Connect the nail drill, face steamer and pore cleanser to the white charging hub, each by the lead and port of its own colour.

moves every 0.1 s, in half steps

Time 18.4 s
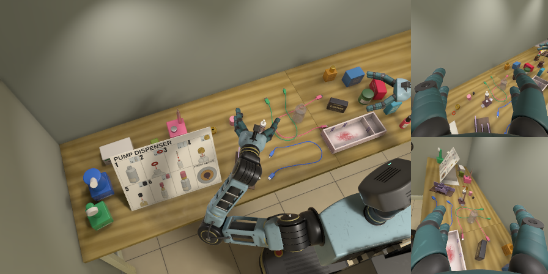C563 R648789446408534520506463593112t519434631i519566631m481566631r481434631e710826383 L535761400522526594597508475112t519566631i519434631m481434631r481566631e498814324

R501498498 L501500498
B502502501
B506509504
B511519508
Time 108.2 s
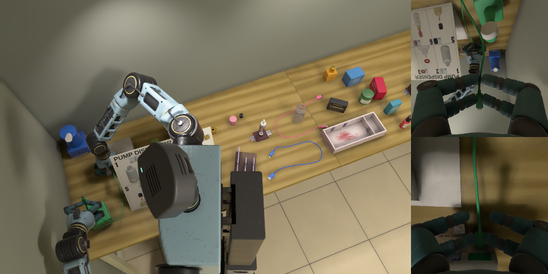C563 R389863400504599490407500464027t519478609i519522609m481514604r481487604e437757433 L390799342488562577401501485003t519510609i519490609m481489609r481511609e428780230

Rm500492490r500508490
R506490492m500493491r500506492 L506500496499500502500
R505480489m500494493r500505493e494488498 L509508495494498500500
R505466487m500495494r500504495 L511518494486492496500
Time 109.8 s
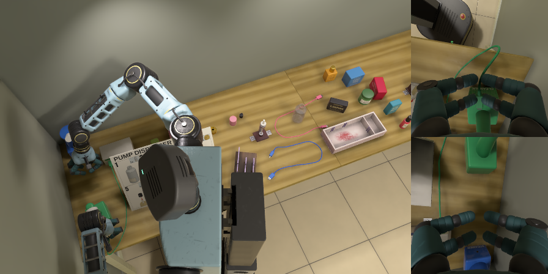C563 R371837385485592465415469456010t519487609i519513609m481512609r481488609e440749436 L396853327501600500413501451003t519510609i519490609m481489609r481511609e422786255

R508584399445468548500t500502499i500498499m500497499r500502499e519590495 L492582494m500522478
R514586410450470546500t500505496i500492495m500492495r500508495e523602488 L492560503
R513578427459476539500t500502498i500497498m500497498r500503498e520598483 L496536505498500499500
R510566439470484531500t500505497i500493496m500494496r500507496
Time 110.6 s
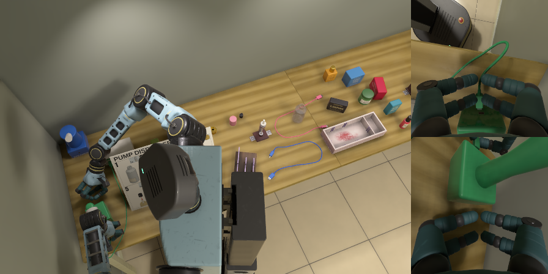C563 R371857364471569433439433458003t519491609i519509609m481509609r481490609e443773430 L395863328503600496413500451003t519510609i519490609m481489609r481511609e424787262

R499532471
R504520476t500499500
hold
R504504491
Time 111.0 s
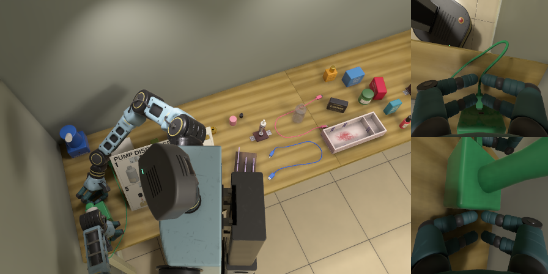C563 R371860361471568433439433458004t519490610i519510609m481510609r481490609e441776427 L395863328503600496413500451003t519510609i519490609m481489609r481511609e424787262

hold
hold
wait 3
L497500501
L494502504
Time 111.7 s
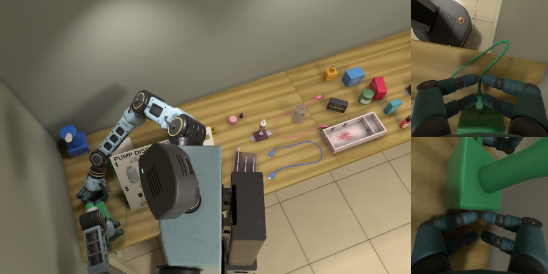C563 R371861361471568433439433458004t519490610i519510609m481510609r481490609e441776427 L395863328503600496413500451003t519510609i519490609m481489609r481511609e424787263

L491502507501502503500
L491502507
L491500505
L497500503500502500500
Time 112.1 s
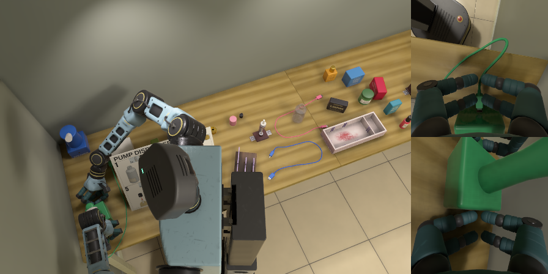C563 R371861361471568433439433458004t519490610i519510609m481510609r481490609e441776427 L393863329502600496413500451003t519510609i519490609m481489609r481511609e424787264

Ri500501501
hold
hold
hold
L500500500
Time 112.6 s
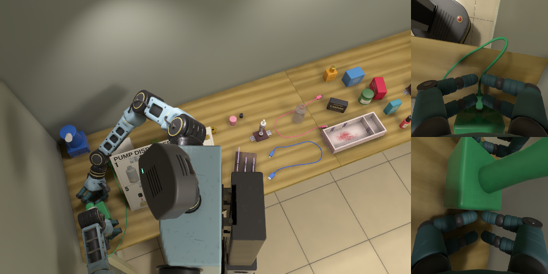C563 R371861361471568433439433458004t519490610i519510609m481510609r481490609e441776427 L392863329502600496412500452003t519510609i519490609m481489609r481511609e424787265

L499500502
hold
hold
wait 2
L500502500
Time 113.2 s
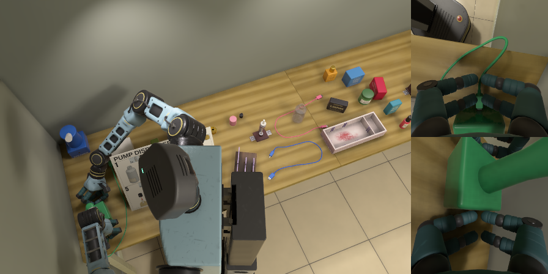C563 R371861361471568433439433458004t519490610i519510609m481510609r481490609e441776427 L392863330502600496412500452003t519510609i519490609m481489609r481511609e424787266

L499504502
L499504502502500501500
L501502503506500502500
L500500504507500505500
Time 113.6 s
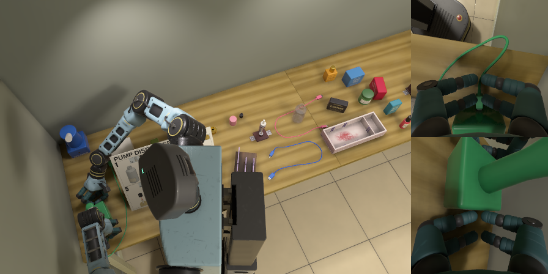C563 R371861361471568433439433458004t519490610i519510609m481510609r481490609e441776427 L392864330502600496412500452003t519510609i519490609m481489609r481511609e424787266

L498498504510500507500
L497498507510500507500
L494496508510500507500
R504498495 L493496510
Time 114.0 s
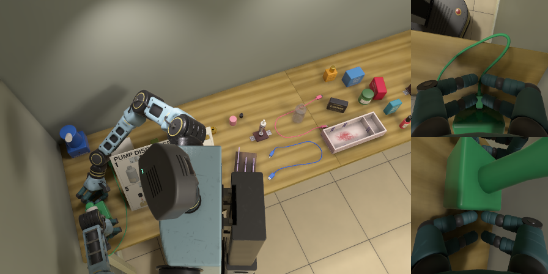C563 R371861361471568433439433458004t519490610i519510609m481510609r481490609e441776427 L391864331499600501412500452003t519510609i519490609m481489609r481511609e424788264

L495496511
L495496513
Ri500503503 L494496515502500501500
L493496517
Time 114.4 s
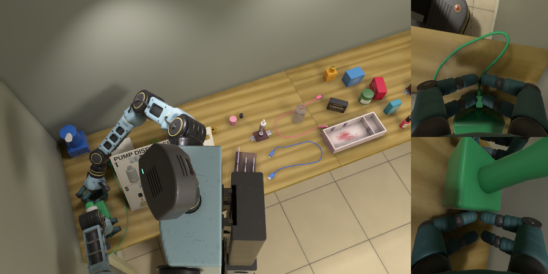C563 R371860362471568433439433458003t519490609i519509607m481510609r481490609e441776427 L391864332498600503412499452003t519510609i519490609m481489609r481511609e424788264

Ri500504504 L494496515
L493496517
Rt500501500 L493496517
Ri500505505
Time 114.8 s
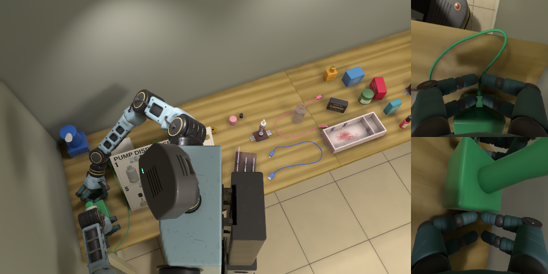C563 R371860362471568433439433458003t519490609i519509607m481510609r481490609e442776427 L390864334498600503412500452003t519510609i519490609m481489609r481511609e424787266

hold
Ri500505506
hold
hold
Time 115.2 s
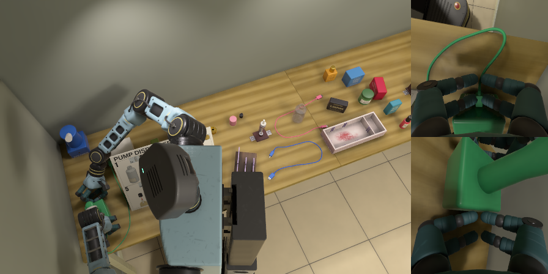C563 R370860363471568433439433458003t519490609i519509607m481510609r481490609e442776427 L390864334498600503412500452003t519510609i519490609m481489609r481511609e424787266

hold
Ri500505507
hold
Ri500506507
Ri500506507
hold
Ri500507508
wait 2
Rt500500499
hold
Ri500508508
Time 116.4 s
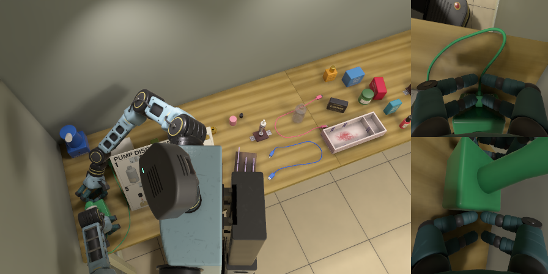C563 R370860363471568433439432458003t519490609i519509608m481510609r481490609e442776427 L390864334498600504412500452003t519510609i519490609m481489609r481510609e424787266

Ri500508509
hold
Rt500500501
hold
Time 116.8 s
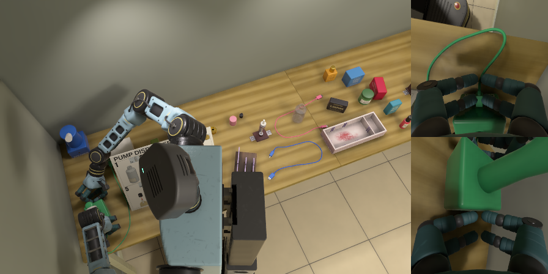C563 R370860363471568433439433459004t519490609i519511610m481510609r481490609e442776427 L390864334498600504412500452003t519510609i519490609m481489609r481510609e424787266

hold
hold
Ri500506506 L501498498
L507498490
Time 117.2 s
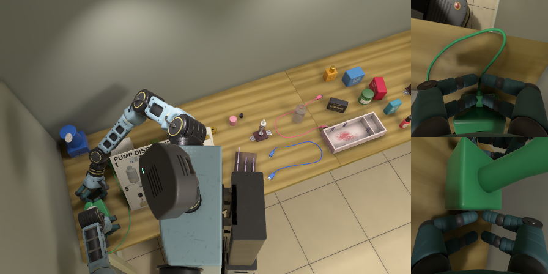C563 R370860363470568433439433459005t519490609i519511610m481510609r481490609e442776427 L390864334498600504412500452003t519510609i519490609m481489609r481510609e424787266

L511498483
Ri500504505 L512498481
L510498482
Ri500502503
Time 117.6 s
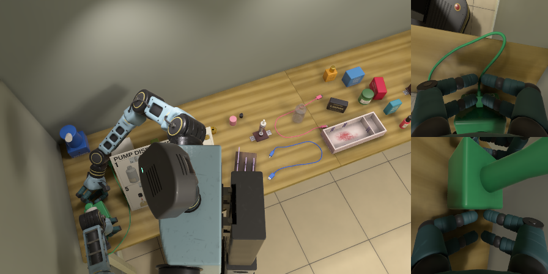C563 R371860362471568433439433458007t519490609i519513613m481510609r481490609e441776427 L391864332497600504412499452003t519510609i519490609m481489609r481511609e424788263

Ri500501501
Ri500501500
Ri500499499
Ri500499498
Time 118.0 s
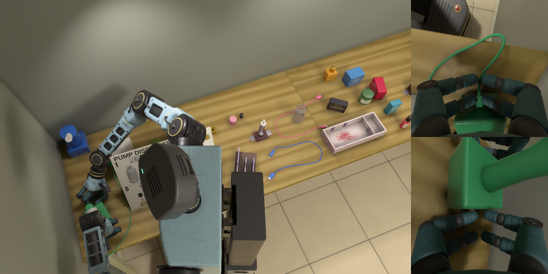C563 R371861361471568433439433458007t519490609i519513613m481510609r481490609e441776427 L391864331498600503412500452003t519510609i519490609m481489609r481511609e424788263

Ri500498498
Ri500498498
Ri500498498
Ri500498498 Lt500507500i500494500m500517480r500483479
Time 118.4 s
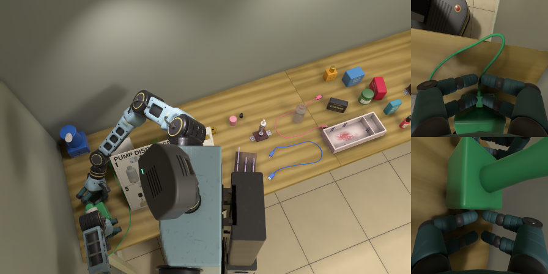C563 R371861360471568433439433458005t519490609i519511611m481510609r481490609e441776427 L391864331498600503412500452003t519510609i519490609m481489609r481511609e424788263

Ri500499498 Lt500513500i500489500m500512482r500488481
Lt500513500m500510483r500490482
Lt500506500m500509484r500491484
Lm500508488r500492488
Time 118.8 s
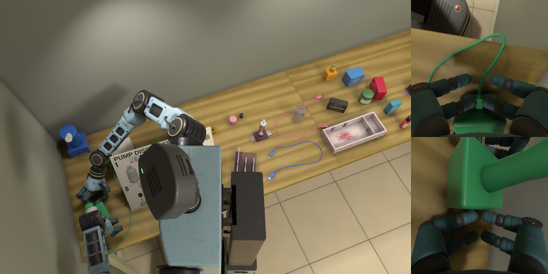C563 R371861361471568433439433458004t519490609i519510609m481510609r481490609e441776427 L391864331498600503412500452025t519522609i519480609m481489604r481511603e424788263

Lm500506491r500493491
R503496499 L503496499t500499500m500505494r500495494
R504490506 L504488495m500504496r500496496
R505478515 L508476492t500499500i500501500m500504497r500497497
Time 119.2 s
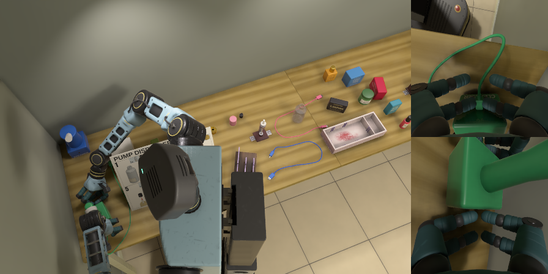C563 R371860361471568433439433458004t519490609i519510609m481510609r481490609e441776427 L391864331498600503412500452025t519521609i519479609m481488602r481512602e424788263

R505462528 L511460485502502501500m500502499r500498499
R504444536t500494500i500506500m500506500r500494500 L514446478504504502500m500501500r500499500
R497424538504498506500t500490500i500510500m500510500r500490500 L514434467512512507500m500500501r500500501
R489406532508494512500e510438537 L517426455521520511500m500496504r500505504
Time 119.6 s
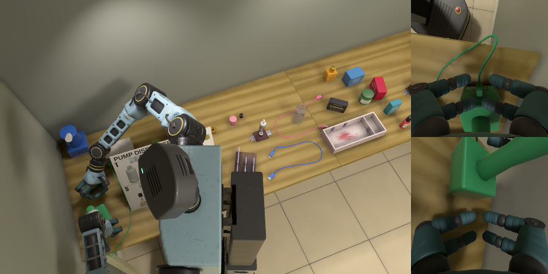C563 R372853366470568433439433458012t519485609i519514609m481514609r481486609e444771432 L393857329497600505411499454024t519520609i519480609m481489603r481511603e423786256

R478388527514490519500 L518414442533530518500m500492506r500508506
R471374522516488524500 L520402432543540522500m500492505
R468364519519488527500 L524390423547546527500r500505504
R468358515522488531500 L527384420550550530500m500497502r500503502
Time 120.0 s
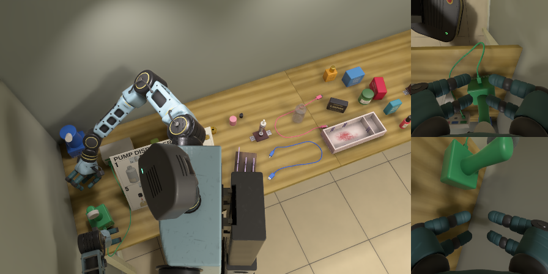C563 R367835371466570437450430449023t519480609i519520609m481520609r481480609e446760437 L395842320488596526405497470024t519520609i519480609m481481608r481518608e427782234

R472356510526488535500 L531384417550550532500
R478358501535488541500e514434519 L532390420546548535500e593418357
R485368489543492547500 L531406426536542537500
R492380477550494551500 L532428435526534537500
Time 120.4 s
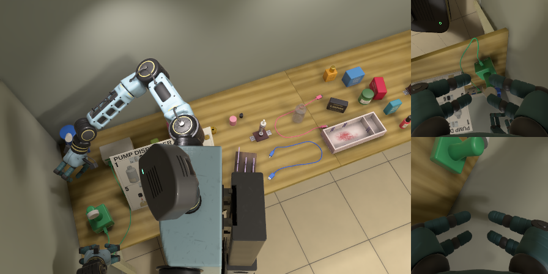C563 R363813372455572447468432434024t519480609i519520609m481520609r481480609e449750441 L399825308482583552402483493024t519520609i519480609m481480609r481520609e441771210

R497400471550498551500 L530452450515522532500
R500416470545500547500 L524472464507514525500
R501436477534502538500 L517486481
R501456483525502528500 L508494492501504507500
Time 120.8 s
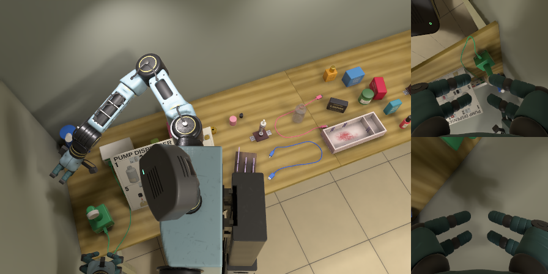C563 R363800368439570463483443419024t519480609i519520609m481520609r481480609e449745441 L403819302476577559405469501024t519520609i519480609m481480609r481520609e451763202

R499474491
R502488496507500509500
hold
hold
